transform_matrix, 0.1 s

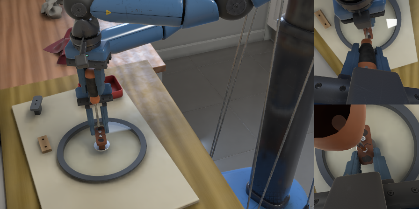R 526 -218 65, 30 50 -81, 86 -51 0, 26. L 536 -205 221, -1 -1 -100, -60 80 0, 29. Base. Camera 972 492 801, -54 -57 -62, -72 69 -1
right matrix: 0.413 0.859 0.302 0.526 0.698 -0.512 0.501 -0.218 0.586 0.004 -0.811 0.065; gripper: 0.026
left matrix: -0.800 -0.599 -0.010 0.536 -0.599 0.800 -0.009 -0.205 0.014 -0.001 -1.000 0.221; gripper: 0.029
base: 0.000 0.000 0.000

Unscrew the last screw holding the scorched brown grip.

right matrix: 0.412 0.859 0.304 0.526 0.697 -0.512 0.503 -0.219 0.587 0.005 -0.809 0.066; gripper: 0.000
left matrix: -0.799 -0.602 -0.010 0.535 -0.602 0.799 -0.009 -0.204 0.013 -0.002 -1.000 0.220; gripper: 0.000
